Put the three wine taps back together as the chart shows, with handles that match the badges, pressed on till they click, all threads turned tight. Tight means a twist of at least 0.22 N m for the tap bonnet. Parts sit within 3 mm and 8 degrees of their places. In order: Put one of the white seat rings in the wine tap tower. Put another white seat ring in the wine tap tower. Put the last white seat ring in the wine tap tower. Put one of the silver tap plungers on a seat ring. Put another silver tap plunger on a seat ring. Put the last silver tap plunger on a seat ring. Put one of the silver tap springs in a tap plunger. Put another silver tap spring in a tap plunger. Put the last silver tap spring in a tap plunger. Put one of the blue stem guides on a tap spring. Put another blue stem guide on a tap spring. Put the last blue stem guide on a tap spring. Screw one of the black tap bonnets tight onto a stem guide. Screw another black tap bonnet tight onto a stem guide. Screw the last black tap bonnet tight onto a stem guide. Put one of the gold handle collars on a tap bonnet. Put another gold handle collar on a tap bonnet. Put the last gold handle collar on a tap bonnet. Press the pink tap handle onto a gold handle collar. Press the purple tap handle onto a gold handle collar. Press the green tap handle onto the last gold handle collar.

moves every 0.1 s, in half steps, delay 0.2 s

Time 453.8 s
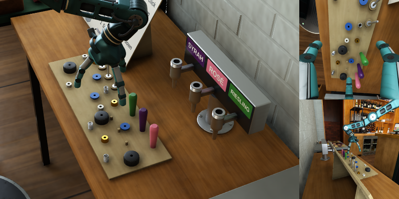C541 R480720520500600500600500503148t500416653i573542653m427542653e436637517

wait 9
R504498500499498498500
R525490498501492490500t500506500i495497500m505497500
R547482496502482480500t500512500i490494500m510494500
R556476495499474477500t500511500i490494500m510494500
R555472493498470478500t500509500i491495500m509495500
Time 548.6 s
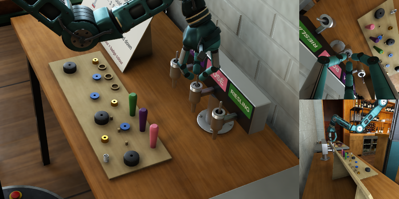C541 R536694505500600500418500557019t500482652i515508652m485509652e463665502

R412506447
R412520447
R414532448501502502500
R417540451
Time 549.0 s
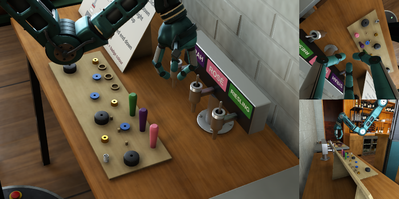C541 R519691495501600500418501557023t500480652i517510652m483510652e449674496

R420548453
R423552454
R427558456
R431564459
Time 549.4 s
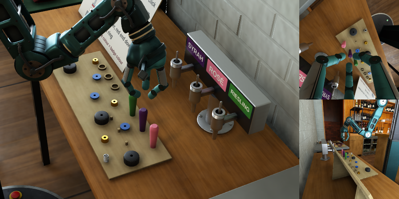C541 R501700485500600501418500558023t500480652i517510652m483510652e430681491

R438572462498502501500
R445578466
R457586473
R468588480
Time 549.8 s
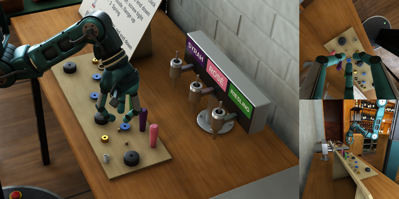C541 R487714476500600500419500558023t500480652i517510652m483510652e411683490

R482574490
R493552497
R499528498
R500512500
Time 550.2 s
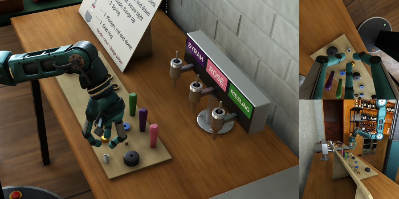C541 R481730473499600500419499559023t500480652i517510652m483510652e402683492

R500504500
hold
hold
R501518502
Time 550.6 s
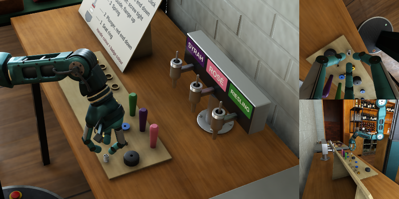C541 R481733473500600500419500559023t500480652i517510652m483510652e402683492

R501534502
R501538502
R501532502
R501526502
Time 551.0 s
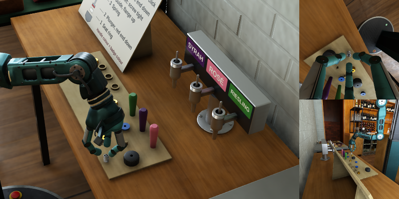C541 R481738473500600500419500559023t500480652i517510652m483510652e402683492

R500518500
hold
hold
hold
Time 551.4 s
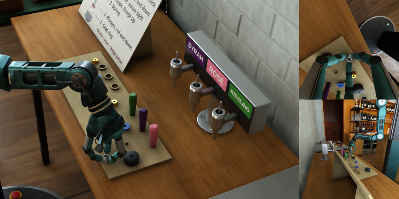C541 R481743473500600500419500559023t500480652i517510652m483510652e402683492

Rt500504500i497498500m504498500
hold
Rt500504500i497498500
Rt500504500i496498500m504498500
hold
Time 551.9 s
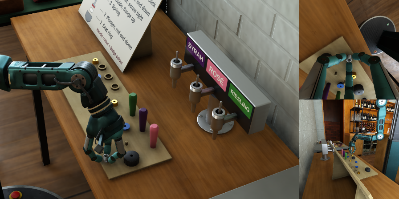C541 R481743473500600500419500559017t500484652i515509652m486508652e402683492

Rt500501499i499499499m502499499
Rt500504498i495497497m506497497
Rt500507497i491495495m509495495
Rt500508497i490494495m510494495
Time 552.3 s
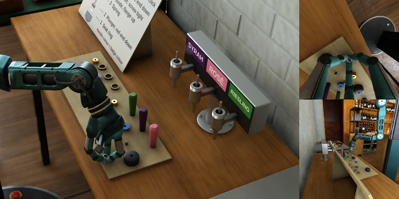C541 R481742473500600500419500559012t500486652i513507652m488507652e402683492

Rt500507497i491495495m509495495
hold
hold
R502476499
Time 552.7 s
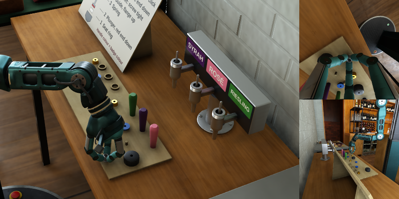C541 R481743473500600500419500559009t500487652i511507651m489506652e402683492

R506448501
R518424503
R534414505
R552416507
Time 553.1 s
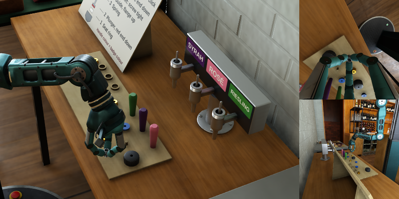C541 R483733473500600500419500559009t500487652i511507651m489506652e403683491

R566422507
R575428509
R580432510500498500500
R582438509
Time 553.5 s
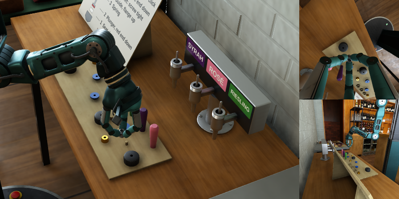C541 R496716475500600500419500559009t500487652i511507651m489506652e420683490

R583442511
R586444512
R587446511
R590450511
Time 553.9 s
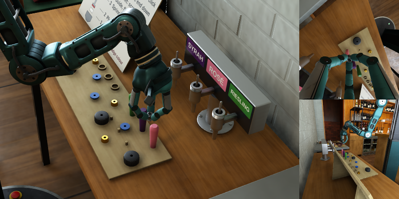C541 R514703477500600500418500558009t500487652i511507651m489506652e442677489

R592452510502498499500
R593454512
R593456512
R593462512
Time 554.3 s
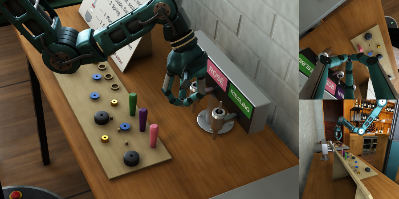C541 R533693479499600501418499557009t500487652i511507651m489506652e461667490

R587474511
R565496508
R537514505
R514518503t500507496i493495496
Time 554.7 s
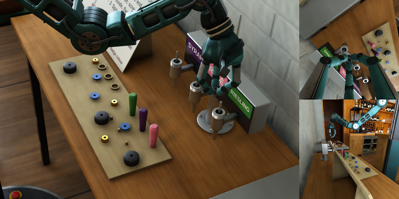C541 R551688481499600500418499557009t500487652i511507651m489506652e475654491

R503510501
R500504500
hold
hold
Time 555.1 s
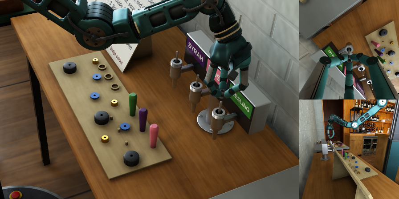C541 R553690481500600500418500557009t500488651i512507651m489506652e476653491

R502508499
R502516499
R501524497
R499528498
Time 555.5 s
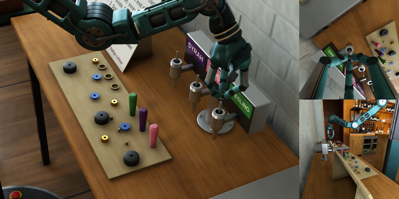C541 R553692481500600501418500557009t500488651i512507651m489506652e475653491

R500534500
R501540502
R500536500
R500528500
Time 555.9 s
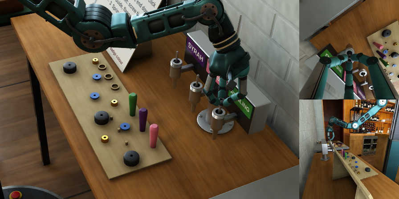C541 R553699481500600501418500557009t500488651i512507651m489506652e474655491

R500518500
R500512500
hold
hold
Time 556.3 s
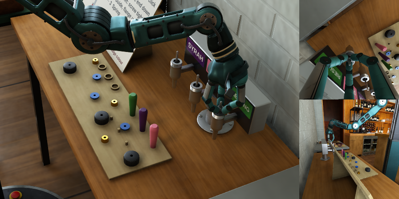C541 R553704481500600501418500557009t500488651i512507651m489506652e473656491

hold
R500498500t500503498i496497498m504497497
Rt500499500i499500500m501500500
R500498500i501500500m499500500
R500494500t500499500i501501500m499501500
R498472501t500498500i502501500m498501500
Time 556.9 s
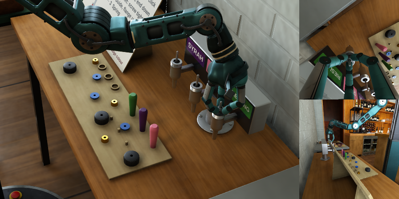C541 R553704481500600501418500557011t500486651i512507652m488507652e473656491

R492450505t500497500i502501500m498501500
R470438519t500491500i508505500m492505500
R444440536t500489500i509505500m490506500
R422462550t500491501i508504501
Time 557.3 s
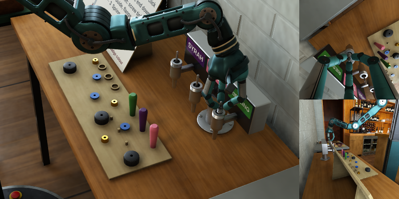C541 R552696482500600500418500557017t500483652i514508652m486508652e473656492

R411484557498498501500m495503501
R407504559
R410514560
R410522560
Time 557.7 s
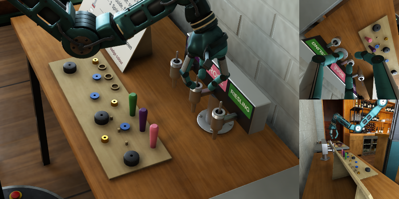C541 R536689493501600500417501556037t500473652i523513652m477513652e462666497

R409526558
R411530557
R412532556
R413536558
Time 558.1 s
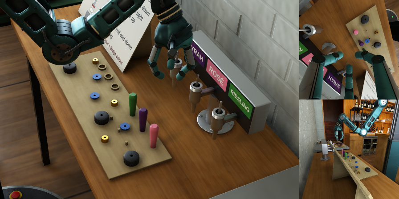C541 R517694505501600500417501556038t500473652i523513653m476514653e447674501

R415538557
R416542554
R416544554
R417548553
